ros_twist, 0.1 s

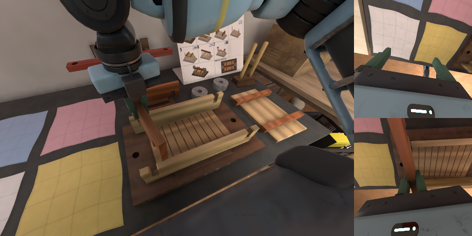R 453 -21 189, 1 0 -100, 19 -98 0, 16. L 433 394 243, 0 0 -100, 0 -100 0, 110. Base. Head -22 50. Camera 228 -29 410, 60 -24 -77, -37 -93 0

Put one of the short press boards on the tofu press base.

right_twist: {linear: {x: -0.064, y: 0.026, z: -0.005}, angular: {x: 0.01, y: 0.01, z: -0.51}}
right_gripper: {position: 0.000}
left_twist: {linear: {x: 0.000, y: 0.000, z: 0.000}, angular: {x: 0.00, y: 0.00, z: 0.00}}
left_gripper: {position: 0.110}
cmd_vel: {linear: {x: 0.000, y: 0.000}, angular: {z: 0.00}}
head: {pan: 0.00, tilt: 0.00}
